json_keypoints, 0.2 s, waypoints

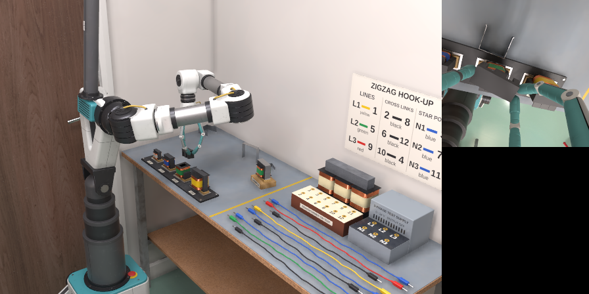R 366 -109 934, -9 -20 -98, -14 -97 21, 47, tips 0 -70 200, 9 4 200, -9 4 200. Base. Camera -622 -1761 1837, 51 75 -42, 82 -57 0
{"arm": {"points": [376.3, -84.4, 1051.0, 370.7, -76.3, 926.9, 361.6, -140.9, 941.0], "thumb": [0.0, -69.7, 199.6], "index": [8.9, 4.0, 199.6], "middle": [-9.0, 4.2, 199.6]}, "base": [0.0, 0.0, 0.000]}

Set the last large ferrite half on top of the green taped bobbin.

{"arm": {"points": [360.0, -78.6, 1041.1, 347.6, -78.4, 918.9, 349.1, -129.5, 929.9], "thumb": [0.0, -62.2, 200.3], "index": [5.2, -1.6, 197.7], "middle": [-5.2, -1.4, 197.7]}}
